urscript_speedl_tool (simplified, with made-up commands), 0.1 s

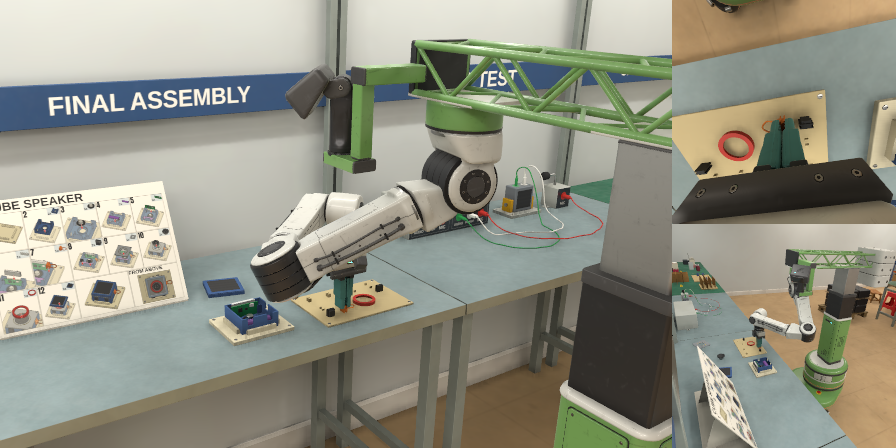R 34 695 1522, 0 100 1, -83 0 -56, 6. Base. Camera 732, 1 31 95, 100 -3 0

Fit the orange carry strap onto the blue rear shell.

speedl(in_tool([-0.043, 0.102, -0.118, 0.00, 0.00, 0.00]), a=5)
rq_move(255)
set_base([0.000, 0.000, 0.00])
